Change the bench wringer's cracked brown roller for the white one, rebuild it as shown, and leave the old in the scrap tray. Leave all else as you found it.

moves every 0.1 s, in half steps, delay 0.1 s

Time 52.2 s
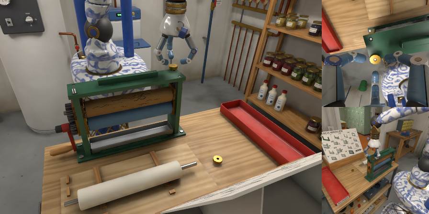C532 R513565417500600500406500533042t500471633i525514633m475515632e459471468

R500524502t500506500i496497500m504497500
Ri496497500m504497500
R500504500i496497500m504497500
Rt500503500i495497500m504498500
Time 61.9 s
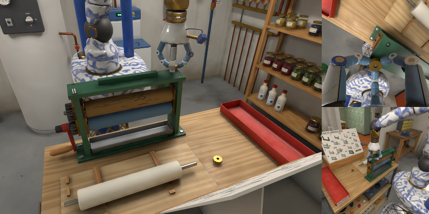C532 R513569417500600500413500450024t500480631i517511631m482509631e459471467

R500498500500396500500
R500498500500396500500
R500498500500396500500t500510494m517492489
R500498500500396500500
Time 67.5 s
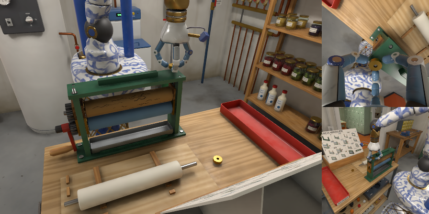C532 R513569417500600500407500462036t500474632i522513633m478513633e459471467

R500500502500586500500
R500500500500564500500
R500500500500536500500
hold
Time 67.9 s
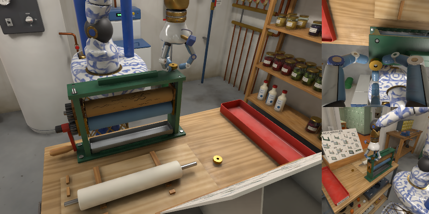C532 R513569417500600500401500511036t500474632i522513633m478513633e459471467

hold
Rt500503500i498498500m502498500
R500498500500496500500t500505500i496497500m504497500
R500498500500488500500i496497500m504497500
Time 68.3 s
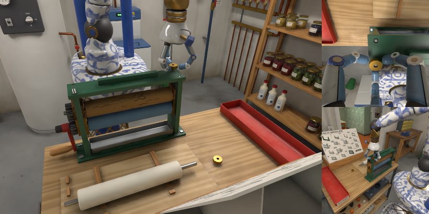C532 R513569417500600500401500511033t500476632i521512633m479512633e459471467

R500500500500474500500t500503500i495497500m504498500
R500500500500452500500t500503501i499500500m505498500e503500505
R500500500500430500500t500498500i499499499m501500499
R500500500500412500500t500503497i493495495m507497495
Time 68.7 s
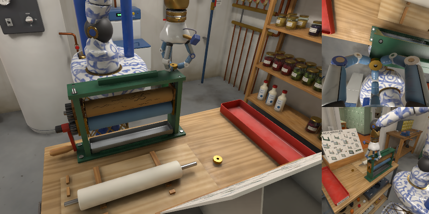C532 R513569417500600500401500483026t500479633i519512634m482510633e459471467

R500500498500402500500t500508494i486490490m513493490
R500500500500396500500t500512493i482489487m518491487
R502498500500396500500
R502498500500396500500
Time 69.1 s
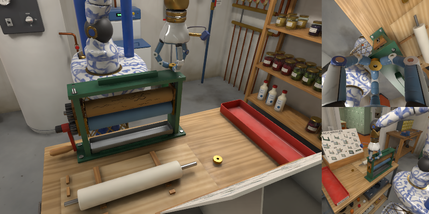C532 R513569417500600500439500421023t500480631i517510632m483509631e459471467

R500498500500396500500m517492489
R500498500500396500500
R502498500500394500500
R502498500502396500500
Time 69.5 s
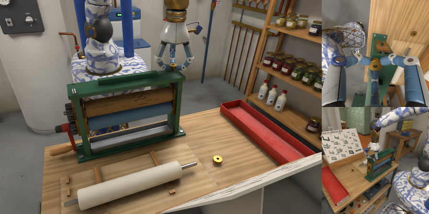C532 R513569417500600500513500401023t500480631i516510632m483509631e458471466

R500498500502396500500
R500498500500396500500
R500498500500396500500
R500498500500396500500
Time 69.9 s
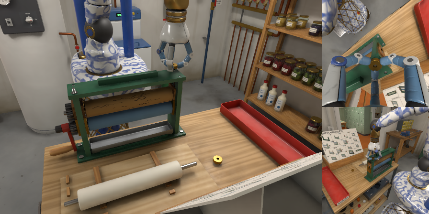C532 R513569417500600500585500447023t500480631i516510632m482509632e457471465

R500498500500396500500
R500498500500396500500
R502498500500396500500
R500498500500394500500
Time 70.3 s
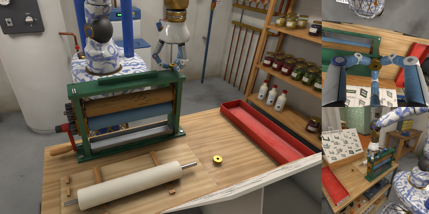C532 R513569417500600500599500513023t500480631i516510632m483508632e457471465

R500498500500394500500
R500498500500396500500
R500498500500396500500
R500498500500396500500
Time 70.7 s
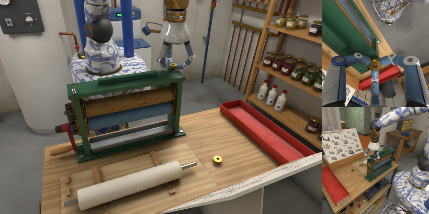C532 R513569417500600500552500586023t500480631i517510632m483508631e456471464

R500498500500396500500
R500498500500396500500
R500498500500398500500
R500498500500416500500
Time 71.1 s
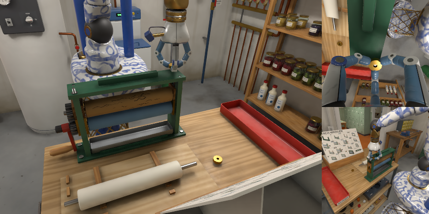C532 R513569417500600500486500599023t500480631i517510632m483509631e456471463

R500498500500438500500
R500498500500464500500
hold
Rt500507496i488493493m513495493
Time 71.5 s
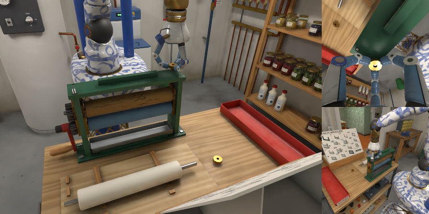C532 R513569417500600500448500586023t500480631i517510632m483509631e455471463

Rm512495493
Rt500505497i491495495m509496495
Rt500502499i496498498m504498498
R500498500500506500500t500499500i500500499m500500499
R500500500500524500500m499500500
R500500500500546500500t500498499i501501499m499500499
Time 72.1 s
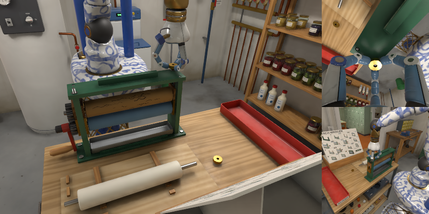C532 R513568417500600500450500587025t500479632i518511633m482509632e455471463

R500500500500574500500t500498499i501501499m498500499e509500506
R502500500500598500500t500496500i503502500m497501500
R502500500500606500500t500498500m497501500
R499498498500608500500i502502500
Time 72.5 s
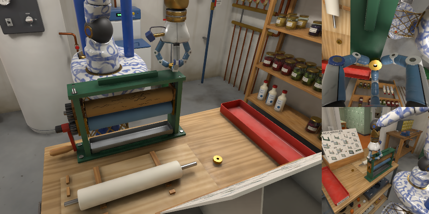C532 R514569417500600500511500599031t500475631i520512632m479510632e456471464

R498498500500610500500t500500501i501501500m499502500
R500500500500608500500t500499501
R500500500500608500500
R500500500500610500500i501500500
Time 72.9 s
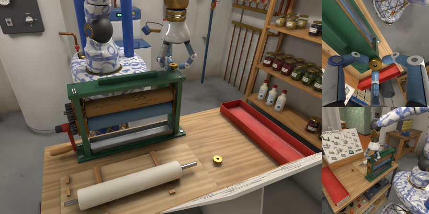C532 R513568417500600500573500568034t500475632i522513632m478512632e456471464

R500500500500608500500
R500500500500608500500
R500500500500608500500
R500498500500608500500
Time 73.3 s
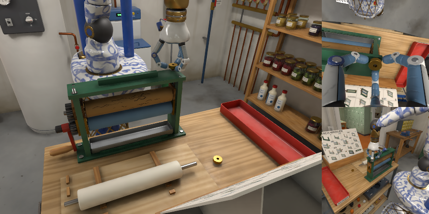C532 R513568417500600500598500482035t500474632i523513632m478512632e457471465

R500498500500610500500
R500500500500608500500
R500500500500608500500
R500500500500608500500
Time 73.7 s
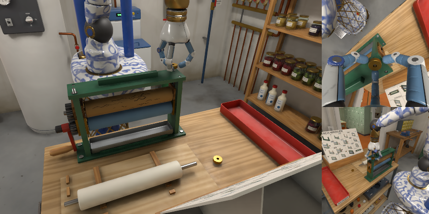C532 R513568417500600500562500422035t500474632i523513632m478513632e458471465

R500500500500608500500
R500498500500608500500
R498498500498610500500
R500500500498610500500e503500511
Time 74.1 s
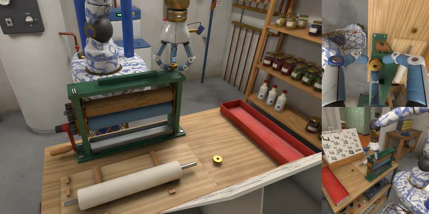C532 R514568417499600500475500403035t500474632i523513632m478513632e458471466

R500500500500608500500
R500500502500608500500
R498500500500608500500
R500498500498604500500
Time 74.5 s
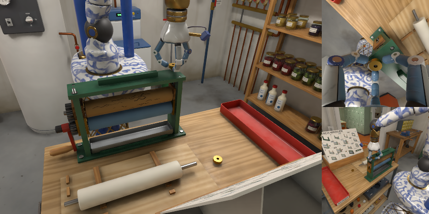C532 R513568417500600500417500444035t500474632i523513632m478513632e459471467

R502500500498586500500
R500500500500564500500
R498500500500536500500
hold
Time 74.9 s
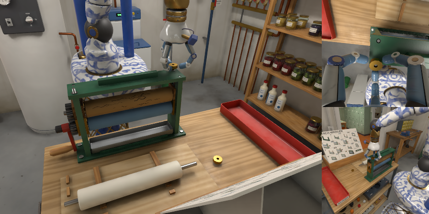C532 R513568417500600500400500506035t500474632i523513632m478513632e459471468

hold
hold
Rt500505500i496498500m504498500
R500498500500496500500
R500498500500488500500i496498500
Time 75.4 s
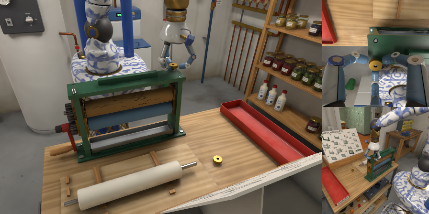C532 R513568417500600500401500511034t500475632i522513632m478512632e459471468

R500500500500476500500t500503500i496498500m504498500
R500500500500452500500i496497500m500500501
R500500500500430500500t500501499i497498498m503498498
R500500500500412500500t500505496i491494493m510495493
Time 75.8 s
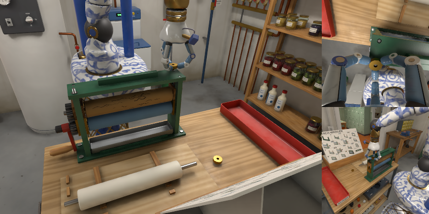C532 R513568417500600500400500490026t500479633i518511633m481510633e459471467

R500500500502400500500t500510493i485490488m517492488
R500500500502396500500t500511493i485490488m517492488
R500498500500396500500i485491489m516492489
R500498500500396500500
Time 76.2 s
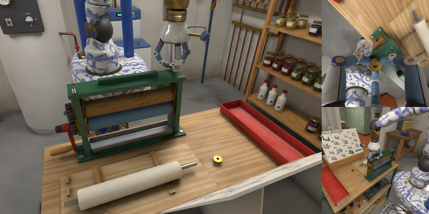C532 R513569417500600500439500421023t500480631i517510631m483509631e458471466

R500498500500396500500
R500498500500396500500
R500498500500396500500
R500498500500396500500
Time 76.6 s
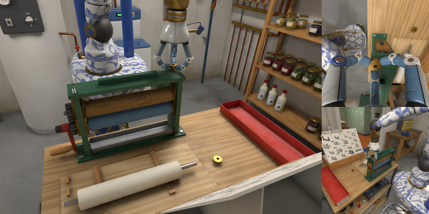C532 R513569417500600500513500401023t500480631i517510631m483509631e458471466

R500498500502396500500
R502498500502396500500
R502498500500396500500
R500496500500394500500
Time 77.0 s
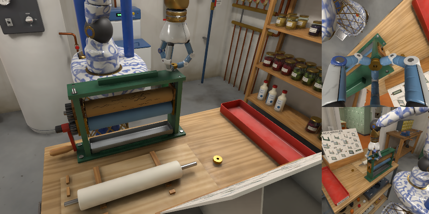C532 R513569417500600500579500439023t500480631i516510631m483509631e457471465

R500498500500396500500
R500498500500396500500
R500498500500396500500
R500498500500396500500
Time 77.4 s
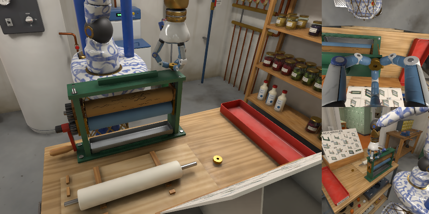C532 R513568417500600500599500514023t500480631i517510631m483509631e456471464

R502498500500396500500
R500498500500396500500e503500503
R500498500500394500500
R502498500500394500500
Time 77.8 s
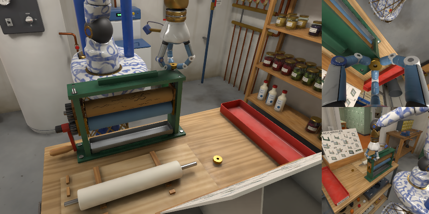C532 R513568417500600500560500580023t500480631i517510631m483509631e456471464

R500498500500396500500
R500498500500396500500
R500498500500398500500i486491490
R500498500500416500500
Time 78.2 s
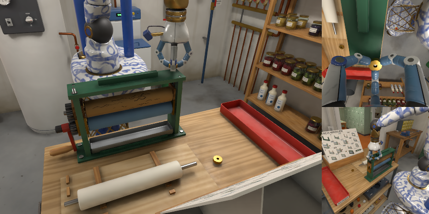C532 R513568417500600500485500599023t500480631i517510631m483509631e456471464

R502498500500438500500
R500498500500466500500
R500498500500488500500
hold
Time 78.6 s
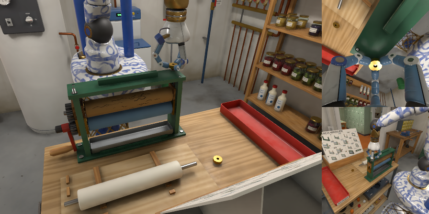C532 R513568417500600500449500586023t500480631i517509631m483509631e456471463

hold
Rt500505497i492495495m508496495
R500498500500506500500t500499500i499500500m501500500
R500498500500524500500i501500500m499500500
R500498500500546500500t500499500i501501500m499500500
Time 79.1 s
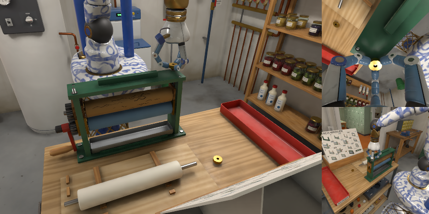C532 R513568417500600500450500587024t500479631i518510632m483510631e456471464

R500500500500574500500t500498499i501501499m499500499
R500500500500598500500t500497499i501502499m498501499
R500500500500606500500t500497500i501502500m497501500
R500500500500608500500i501501500m498501500
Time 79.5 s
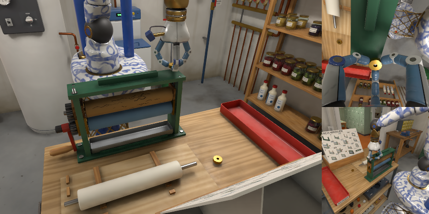C532 R513568417500600500511500599030t500476631i520511631m481511631e456471464

R500500500500608500500t500499501i502501501m498501501
R500498500500608500500t500499501
R500498500500608500500m499501501
R500500500500610500500m499501501
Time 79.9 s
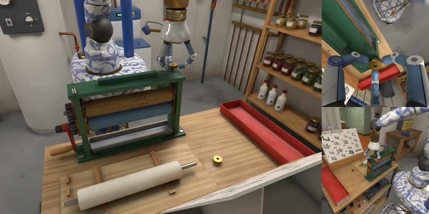C532 R513568417500600500573500568034t500475632i522512632m479512632e456471464

R500500500500608500500
R500500500500608500500
R498500500500608500500
R500500500500608500500
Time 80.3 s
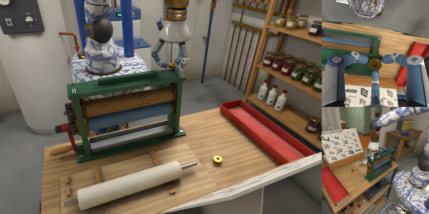C532 R513568417500600500598500482035t500474632i522512632m478513632e457471465

R500500500500610500500
R500498500500608500500e508500508
R500498500500608498500
R500500500500608498500
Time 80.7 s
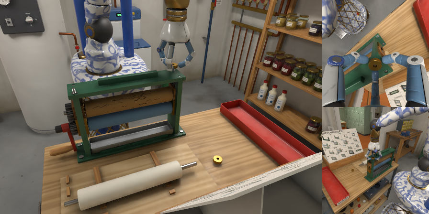C532 R513568417500600500554500416035t500474632i522512632m478513632e458471466

R498500500500608500500
R500500500500608500500
R500498500500610500500
R500498500500608500500
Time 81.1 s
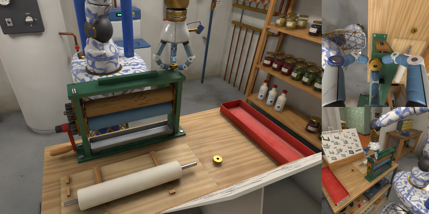C532 R513568417500600500475500403035t500474632i522512632m478513632e458471466

R500500500500608500500
R500500500500608500500
R500500500500608500500
R500500500500606500500
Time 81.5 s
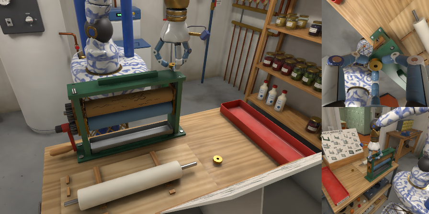C532 R513568417500600500417500444035t500474632i522512632m478513632e459471467

R500500500500588502500
R500500500500564502500
R500500500498534500500
hold
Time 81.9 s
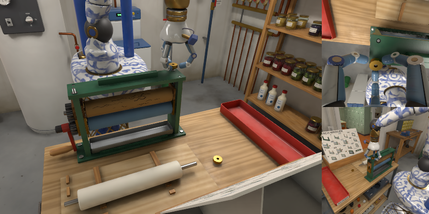C532 R514568417500600500400500506035t500474632i522512632m478513632e459471467

R498498500500502500500
hold
R500500500t500503500i498499500m502499500
R500500500500498500500t500505500i496498500m504498500
